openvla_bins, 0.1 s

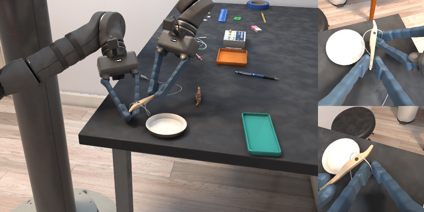R -69 22 928, 27 93 -27, -95 20 -26, 2. L -6 -32 955, -40 92 -5, -77 -31 56, 6. Camera 487, 0 -88 -48

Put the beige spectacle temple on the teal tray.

127 126 129 128 119 123 0 128 128 128 128 128 128 0
